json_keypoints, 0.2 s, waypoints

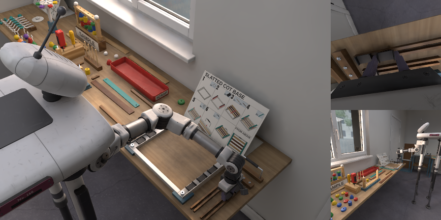R 699 -297 37, 0 -1 -100, -100 -1 0, 46. Base. Camera -52 -725 1310, 48 55 -68, 75 -66 0
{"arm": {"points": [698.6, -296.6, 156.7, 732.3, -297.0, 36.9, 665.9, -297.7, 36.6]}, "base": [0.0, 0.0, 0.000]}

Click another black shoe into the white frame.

{"arm": {"points": [699.8, -283.1, 187.7, 728.5, -283.5, 67.8, 672.1, -284.1, 67.6]}}
